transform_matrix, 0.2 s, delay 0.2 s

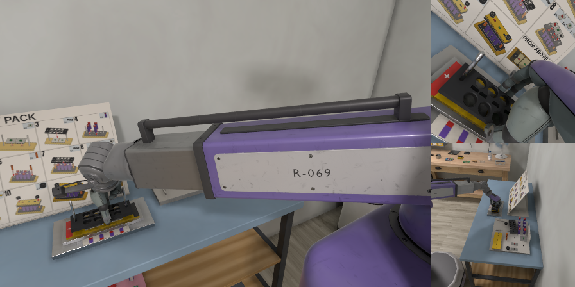R 605 391 865, 0 -1 -100, 100 -3 0, 51, tips 15 14 122, 24 80 123, 6 80 123, -8 28 65, -17 31 56. Base. Camera -9 408 1317, 79 -45 -42, -50 -87 0
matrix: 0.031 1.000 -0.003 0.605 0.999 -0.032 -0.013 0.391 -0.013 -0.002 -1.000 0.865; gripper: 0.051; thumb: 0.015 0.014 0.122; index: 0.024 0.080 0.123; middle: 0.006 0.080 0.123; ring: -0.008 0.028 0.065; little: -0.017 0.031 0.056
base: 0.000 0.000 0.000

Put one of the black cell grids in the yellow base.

matrix: 0.032 0.999 -0.003 0.605 0.999 -0.032 -0.013 0.391 -0.013 -0.003 -1.000 0.857; gripper: 0.036; thumb: 0.016 0.028 0.120; index: 0.024 0.073 0.123; middle: 0.006 0.072 0.122; ring: -0.008 0.028 0.063; little: -0.016 0.031 0.058
